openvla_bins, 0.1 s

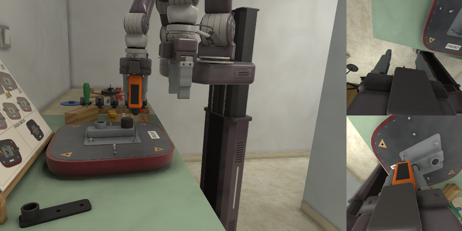R -123 -62 843, -5 97 25, -100 -5 -2, 46. L 13 -59 631, -5 97 24, -27 -24 93, 68. Base. Camera 1156, 4 -97 -23

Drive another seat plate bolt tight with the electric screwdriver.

128 128 128 128 128 128 99 128 128 128 128 128 128 184 128 128 128
